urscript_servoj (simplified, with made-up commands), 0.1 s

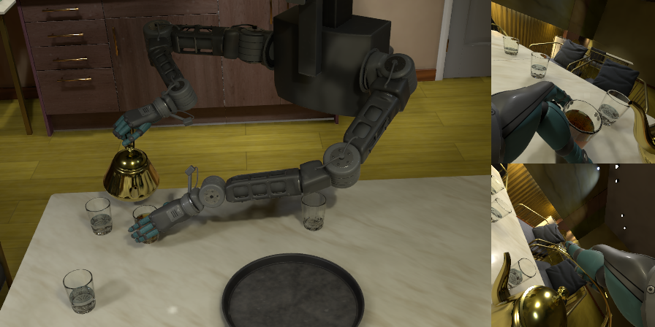R joints 99 74 -108 131 17 -86 77, 532 -374 220, 34 -47 -82, 86 -20 47, 0, tips 64 96 80, 23 58 82, 5 56 82, -12 47 78. L joints 61 2 -78 59 -133 24 -102, 637 -211 66, -5 -78 -63, -100 8 -1, 96, tips 15 13 123, 21 -105 125, 4 -106 125, -13 -105 122. Torso joints 230. Camera 1611 869 1122, -68 -51 -52, -58 82 -4
right: servoj([1.7291, 1.2868, -1.8877, 2.2901, 0.3006, -1.5060, 1.3412])
right: rq_move(255)
right: set_thumb([0.064, 0.096, 0.080])
right: set_index([0.023, 0.058, 0.082])
right: set_middle([0.005, 0.056, 0.082])
right: set_ring([-0.012, 0.047, 0.078])
left: servoj([1.0638, 0.0366, -1.3688, 1.0314, -2.3133, 0.4110, -1.7813])
left: rq_move(0)
left: set_thumb([0.015, 0.013, 0.123])
left: set_index([0.021, -0.105, 0.125])
left: set_middle([0.004, -0.106, 0.125])
left: set_ring([-0.013, -0.105, 0.122])
set_torso([0.230])

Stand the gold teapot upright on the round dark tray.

right: servoj([1.7199, 1.3594, -1.8796, 2.3200, 0.2744, -1.4584, 1.3803])
right: set_thumb([0.063, 0.096, 0.080])
right: set_ring([-0.012, 0.049, 0.077])
left: servoj([1.0859, 0.0842, -1.3550, 1.1080, -2.3060, 0.4550, -1.7672])
left: set_index([0.021, -0.106, 0.125])
left: set_middle([0.004, -0.107, 0.125])
left: set_ring([-0.013, -0.107, 0.122])
